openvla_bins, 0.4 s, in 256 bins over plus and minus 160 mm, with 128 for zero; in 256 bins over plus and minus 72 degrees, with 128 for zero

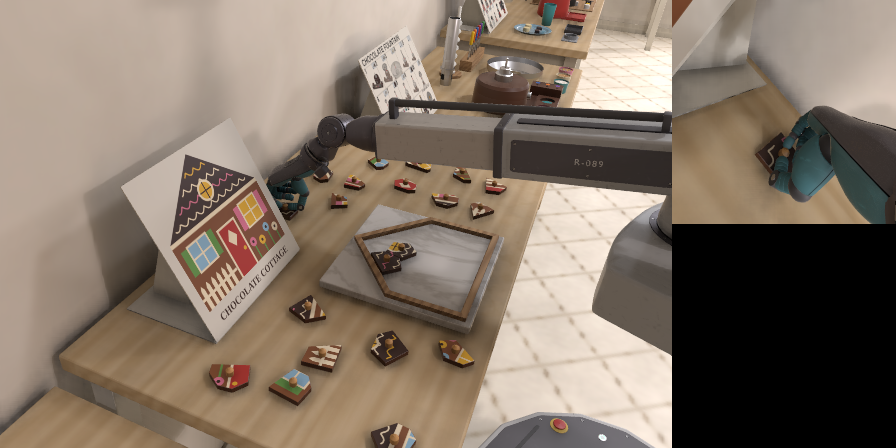R -116 -33 1333, -4 84 55, -98 -13 13, 1, tips 17 33 104, 19 60 104, 6 36 87, -9 32 78, -18 32 70. Base. Camera 721, 4 -83 -55

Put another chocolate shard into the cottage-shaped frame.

128 126 126 128 128 128 0 129 132 126 129 124 126 128 127 125 128 127 126 129 127 124 128 128 128
